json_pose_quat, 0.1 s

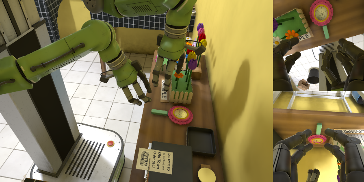R 372 -15 846, 50 11 -86, -20 98 1, 26, tips 18 -21 146, 18 21 147, -18 21 147, -18 -21 147. L 440 30 912, -2 1 -100, -24 -97 0, 84, tips 18 50 147, 18 -50 147, -18 -50 147, -18 50 147. Base. Camera 479 -494 1313, -20 71 -67, 96 27 0
{"right": {"position": [0.372, -0.015, 0.846], "rotation": [0.263, -0.097, 0.959, 0.031], "gripper": 0.026, "thumb": [0.018, -0.021, 0.146], "index": [0.018, 0.021, 0.147], "middle": [-0.018, 0.021, 0.147], "ring": [-0.018, -0.021, 0.147]}, "left": {"position": [0.440, 0.030, 0.912], "rotation": [0.004, -0.992, 0.122, 0.013], "gripper": 0.084, "thumb": [0.018, 0.050, 0.147], "index": [0.018, -0.050, 0.147], "middle": [-0.018, -0.050, 0.147], "ring": [-0.018, 0.050, 0.147]}, "base": [0.000, 0.000, 0.000]}

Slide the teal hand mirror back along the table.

{"right": {"position": [0.380, -0.011, 0.835], "rotation": [0.292, -0.108, 0.950, 0.035], "thumb": [0.018, -0.021, 0.147]}, "left": {"position": [0.458, -0.010, 0.890], "rotation": [0.002, -0.991, 0.136, 0.002], "gripper": 0.085, "thumb": [0.018, 0.051, 0.147]}}
